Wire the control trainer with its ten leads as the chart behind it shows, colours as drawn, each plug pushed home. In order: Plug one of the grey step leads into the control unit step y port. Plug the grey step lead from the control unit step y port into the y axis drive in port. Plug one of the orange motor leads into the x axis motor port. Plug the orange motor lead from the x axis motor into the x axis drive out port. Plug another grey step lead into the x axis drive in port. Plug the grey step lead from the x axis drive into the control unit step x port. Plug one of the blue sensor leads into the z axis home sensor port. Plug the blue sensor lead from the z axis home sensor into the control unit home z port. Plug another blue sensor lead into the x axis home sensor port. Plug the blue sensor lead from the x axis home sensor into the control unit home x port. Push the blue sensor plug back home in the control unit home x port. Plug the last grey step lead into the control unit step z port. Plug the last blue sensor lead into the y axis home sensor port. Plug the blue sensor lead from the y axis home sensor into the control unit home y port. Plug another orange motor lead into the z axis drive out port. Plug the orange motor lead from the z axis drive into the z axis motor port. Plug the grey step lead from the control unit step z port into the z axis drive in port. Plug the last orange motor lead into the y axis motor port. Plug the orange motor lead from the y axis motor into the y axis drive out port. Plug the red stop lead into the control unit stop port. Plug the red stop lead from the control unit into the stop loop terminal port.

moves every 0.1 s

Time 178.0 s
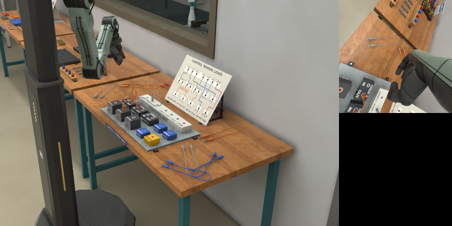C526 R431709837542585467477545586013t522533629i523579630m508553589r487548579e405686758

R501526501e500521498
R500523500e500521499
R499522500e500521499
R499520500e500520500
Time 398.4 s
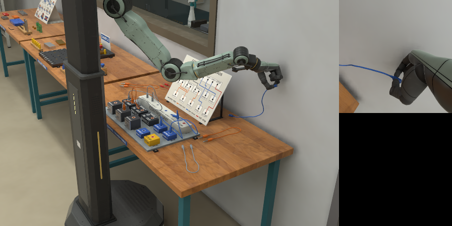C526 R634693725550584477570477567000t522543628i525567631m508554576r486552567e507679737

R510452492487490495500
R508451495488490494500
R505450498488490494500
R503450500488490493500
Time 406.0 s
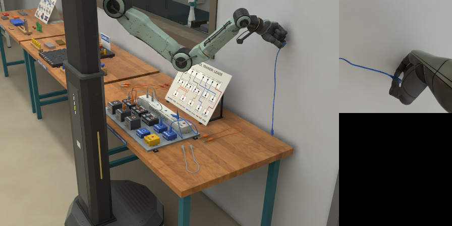C526 R637643725577555467542496591000t522542628i525567631m508554576r486552567e520664733

hold
hold
hold
hold
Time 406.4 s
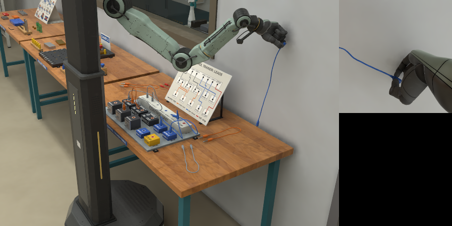C526 R637643725577555467542496591000t522542628i525567631m508554576r486552567e520664733

hold
Rt502511495
hold
hold
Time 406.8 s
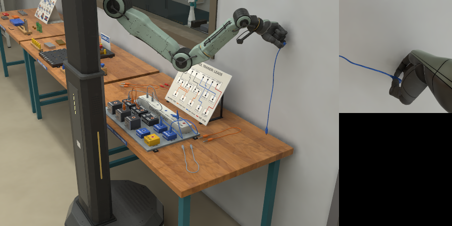C526 R637643725577555467542496591000t522543628i525567631m508554576r486552567e520664733

hold
hold
hold
hold
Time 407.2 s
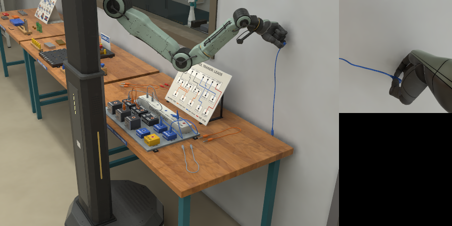C526 R637643725577555467542496591000t522543628i525567631m508554576r486552567e520664733

hold
hold
hold
hold
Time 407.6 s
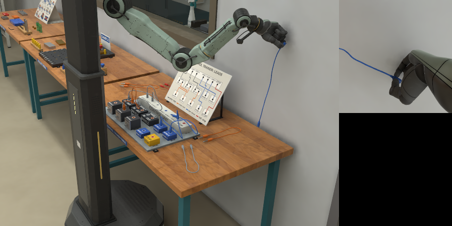C526 R637643725577555467542496591000t522543628i525567631m508554576r486552567e520664733

hold
hold
hold
hold
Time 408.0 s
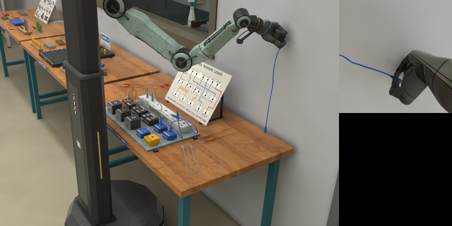C526 R637643725577555467542496591000t522543628i525567631m508554576r486552567e520664733

hold
hold
hold
hold
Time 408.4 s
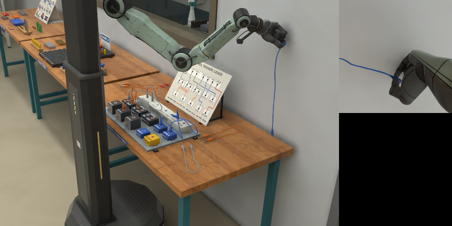C526 R637643725577555467542496591000t522543628i525567631m508554576r486552567e520664733

hold
hold
hold
hold
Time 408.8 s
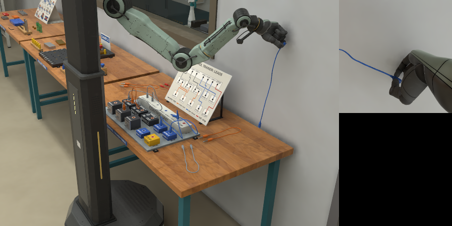C526 R637643725577555467542496591000t522543628i525567631m508554576r486552567e520664733

hold
hold
hold
hold
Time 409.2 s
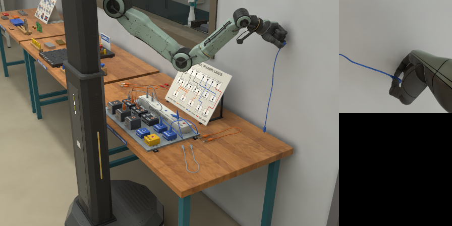C526 R637643725577555467542496591000t522543628i525567631m508554576r486552567e520664733

hold
hold
hold
hold
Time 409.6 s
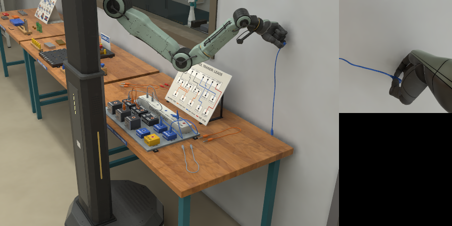C526 R637643725577555467542496591000t522543628i525567631m508554576r486552567e520664733

hold
hold
hold
hold
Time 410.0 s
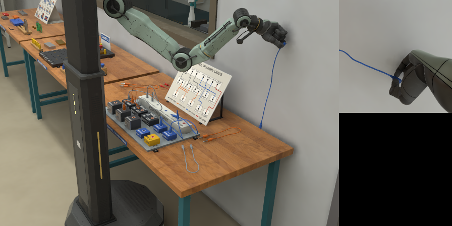C526 R637643725577555467542496591000t522543628i525567631m508554576r486552567e520664733

hold
hold
hold
hold
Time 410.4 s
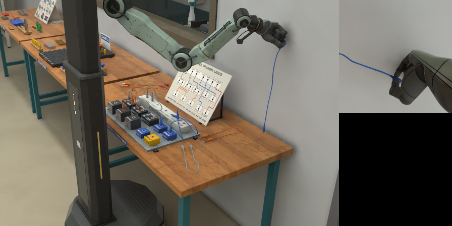C526 R637643725577555467542496591000t522543628i525567631m508554576r486552567e520664733

hold
hold
hold
hold
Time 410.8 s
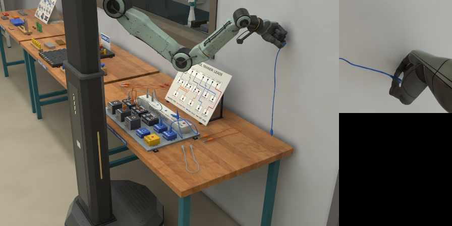C526 R637643725577555467542496591000t522543628i525567631m508554576r486552567e520664733

hold
hold
hold
hold
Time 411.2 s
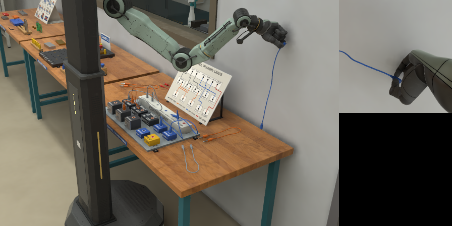C526 R637643725577555467542496591000t522543628i525567631m508554576r486552567e520664733

hold
hold
hold
hold
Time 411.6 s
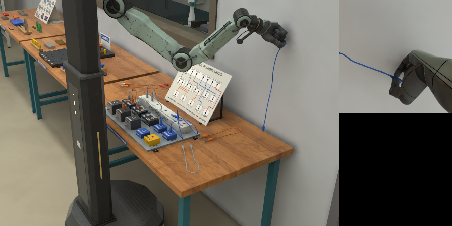C526 R637643725577555467542496591000t522543628i525567631m508554576r486552567e520664733

hold
hold
hold
hold
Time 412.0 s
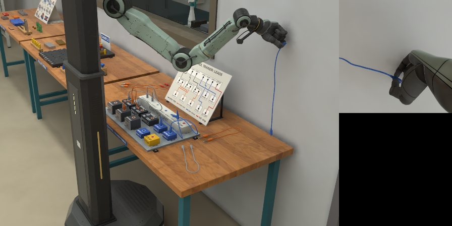C526 R637643725577555467542496591000t522543628i525567631m508554576r486552567e520664733

hold
hold
hold
hold
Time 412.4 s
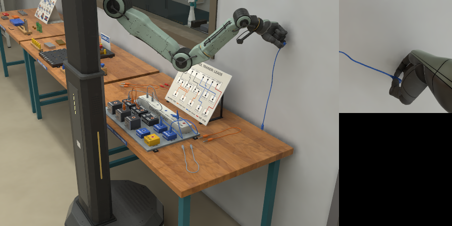C526 R637643725577555467542496591000t522543628i525567631m508554576r486552567e520664733

hold
hold
hold
hold
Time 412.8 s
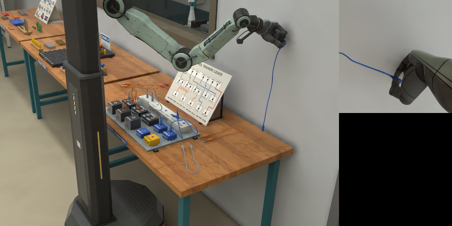C526 R637643725577555467542496591000t522543628i525567631m508554576r486552567e520664733

hold
hold
hold
hold
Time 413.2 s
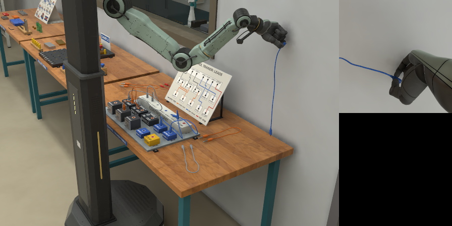C526 R637643725577555467542496591000t522543628i525567631m508554576r486552567e520664733

hold
hold
hold
hold
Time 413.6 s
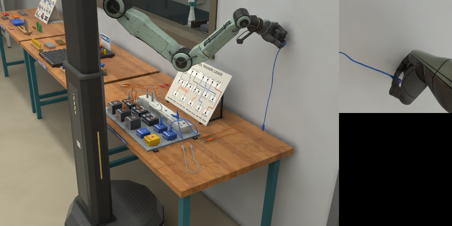C526 R637643725577555467542496591000t522543628i525567631m508554576r486552567e520664733

hold
hold
hold
hold
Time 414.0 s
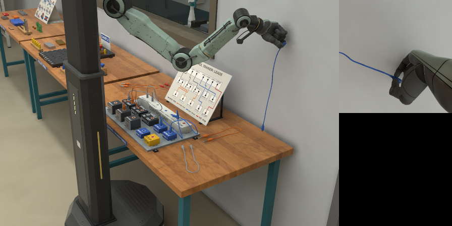C526 R637643725577555467542496591000t522543628i525567631m508554576r486552567e520664733

hold
hold
hold
hold
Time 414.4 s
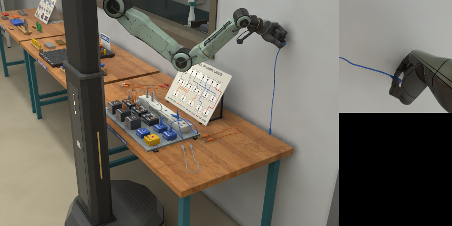C526 R637643725577555467542496591000t522543628i525567631m508554576r486552567e520664733

hold
hold
hold
hold
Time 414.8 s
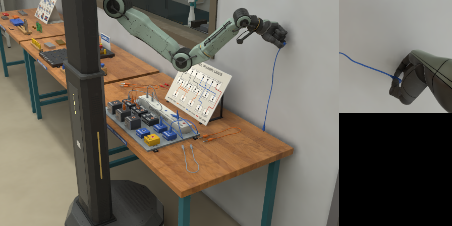C526 R637643725577555467542496591000t522543628i525567631m508554576r486552567e520664733

hold
hold
hold
hold
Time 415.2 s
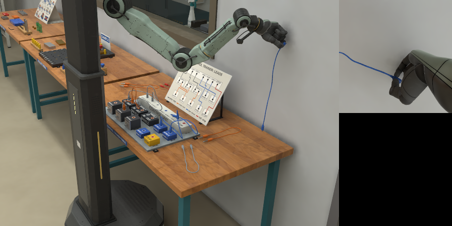C526 R637643725577555467542496591000t522543628i525567631m508554576r486552567e520664733

hold
hold
hold
hold
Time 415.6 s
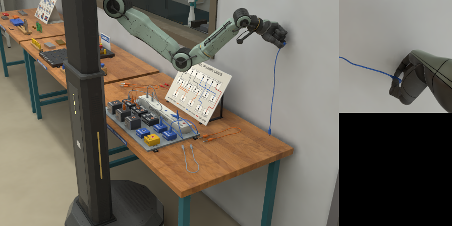C526 R637643725577555467542496591000t522543628i525567631m508554576r486552567e520664733

hold
hold
hold
hold
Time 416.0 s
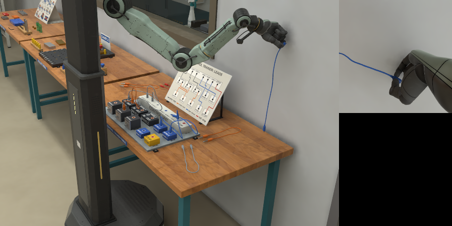C526 R637643725577555467542496591000t522543628i525567631m508554576r486552567e520664733

hold
hold
hold
hold
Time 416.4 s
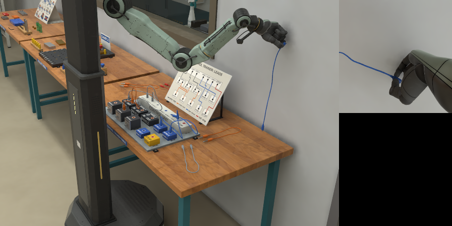C526 R637643725577555467542496591000t522543628i525567631m508554576r486552567e520664733

hold
hold
hold
hold
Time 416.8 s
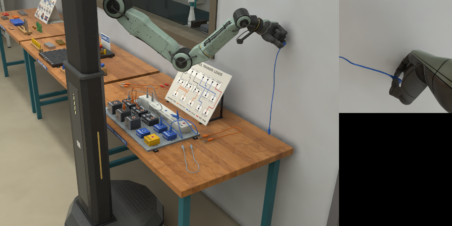C526 R637643725577555467542496591000t522543628i525567631m508554576r486552567e520664733

hold
hold
hold
hold
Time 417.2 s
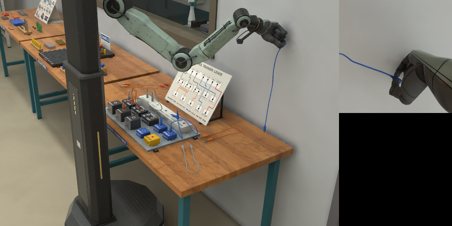C526 R637643725577555467542496591000t522543628i525567631m508554576r486552567e520664733

hold
hold
hold
hold
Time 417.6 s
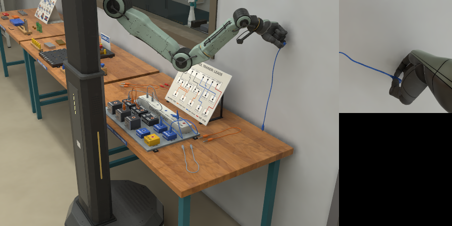C526 R637643725577555467542496591000t522543628i525567631m508554576r486552567e520664733

hold
hold
Rt501511494i502490495
hold
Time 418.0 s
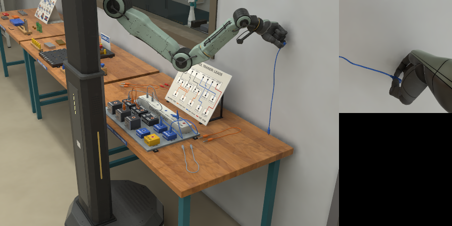C526 R637643725577555467542496591000t522543628i525568631m508554576r486552567e520664733

hold
hold
hold
hold
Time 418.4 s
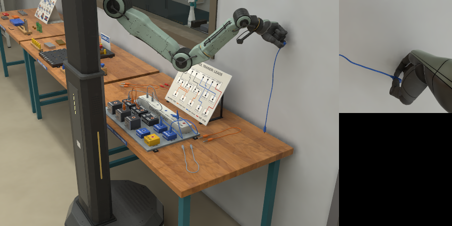C526 R637643725577555467542496591000t522543627i525568631m508554576r486552567e520664733

hold
hold
hold
hold
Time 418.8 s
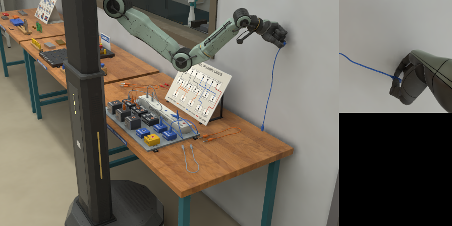C526 R637643725577555467542496591000t522543627i525568631m508554576r486552567e520664733

hold
hold
hold
hold
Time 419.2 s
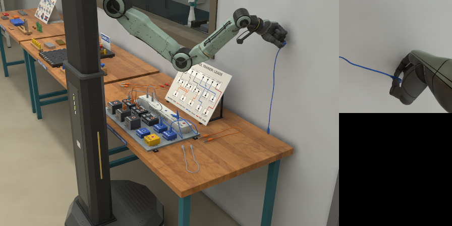C526 R637643725577555467542496591000t522543627i525568631m508554576r486552567e520664733

Rt502510496
hold
hold
hold
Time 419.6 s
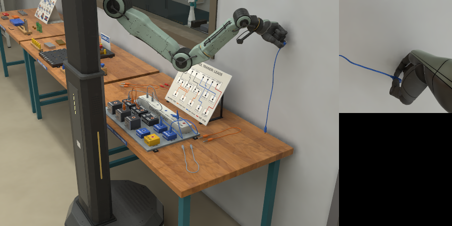C526 R637643725577555467542496591000t522543628i525568631m508554576r486552567e520664733

hold
hold
hold
hold
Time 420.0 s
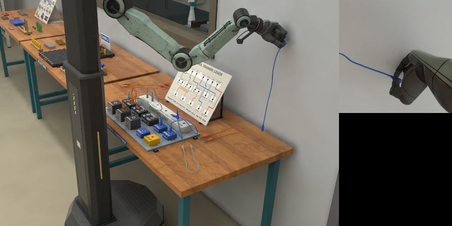C526 R637643725577555467542496591000t522543628i525568631m508554576r486552567e520664733

hold
hold
hold
hold
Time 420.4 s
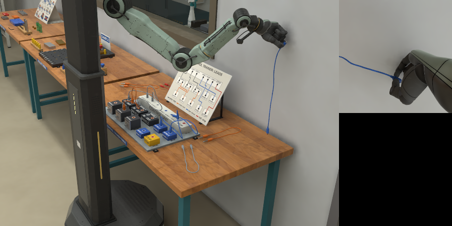C526 R637643725577555467542496591000t522543628i525568631m508554576r486552567e520664733

hold
hold
hold
hold
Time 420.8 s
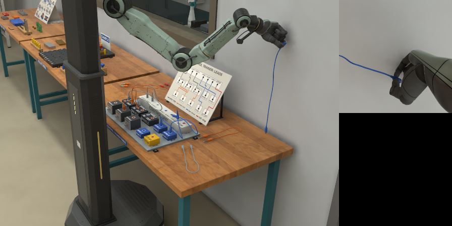C526 R637643725577555467542496591000t522543628i525568631m508554576r486552567e520664733

hold
hold
hold
hold
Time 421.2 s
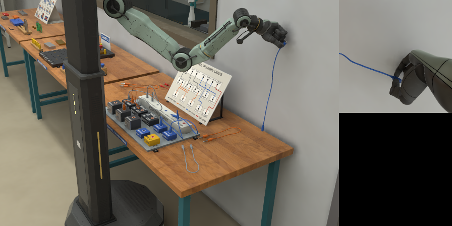C526 R637643725577555467542496591000t522543628i525568631m508554576r486552567e520664733

hold
hold
hold
hold
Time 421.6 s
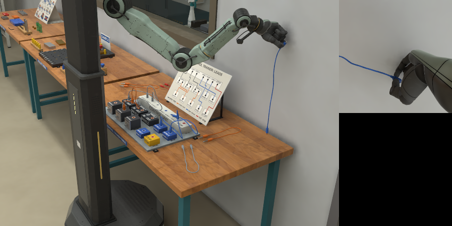C526 R637643725577555467542496591000t522543628i525568631m508554576r486552567e520664733

hold
hold
hold
Rt503510495
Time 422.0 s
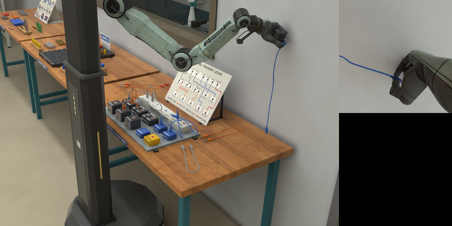C526 R637643725577555467542496591000t522543628i525568631m508554576r486552567e520664733

hold
hold
hold
hold
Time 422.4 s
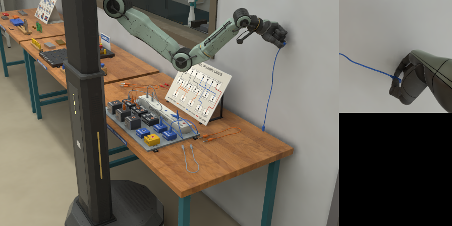C526 R637643725577555467542496591000t522543628i525568631m508554576r486552567e520664733

hold
hold
hold
hold
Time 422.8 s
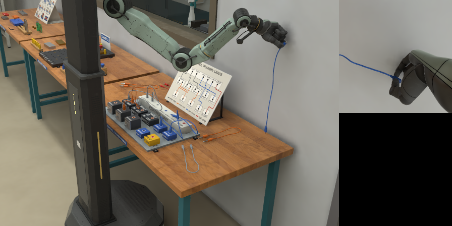C526 R637643725577555467542496591000t522543628i525568631m508554576r486552567e520664733

hold
hold
hold
hold
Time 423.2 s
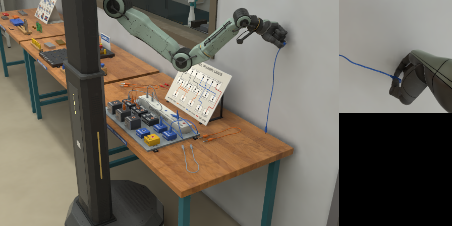C526 R637643725577555467542496591000t522543628i525568631m508554576r486552567e520664733

hold
hold
hold
hold
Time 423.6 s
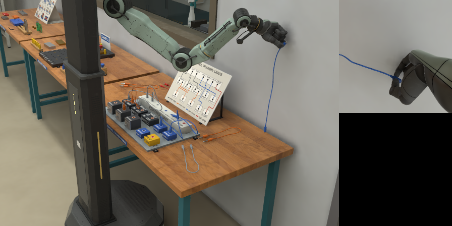C526 R637643725577555467542496591000t522543628i525568631m508554576r486552567e520664733

hold
hold
hold
hold
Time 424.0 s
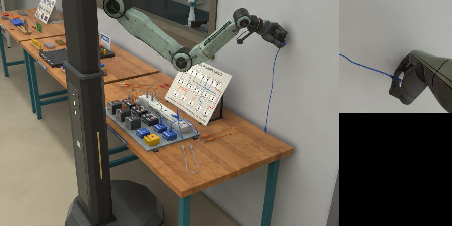C526 R637643725577555467542496591000t522543628i525568631m508554576r486552567e520664733

hold
hold
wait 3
R500499500e502501500
Re504503499
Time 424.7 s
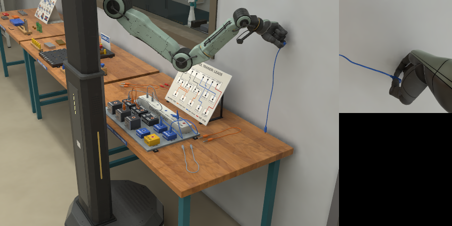C526 R637643725577555467542496591000t522543628i525568631m508554576r486552567e520664733

Re505505499
Re506506498
Re507507498
Re506506498
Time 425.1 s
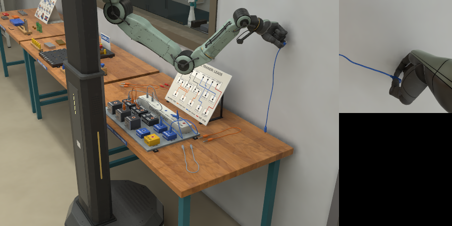C526 R637643725577555467542496591000t522543628i525568631m508554576r486552567e522667732

Re505505499
R500500501t503510496i501489494e504504499
hold
hold
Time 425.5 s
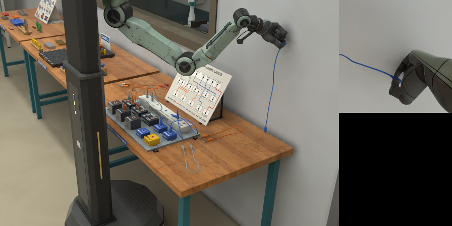C526 R637643725577555467542496591000t523543628i524567631m508554576r486552567e524668732

hold
hold
hold
R497500499
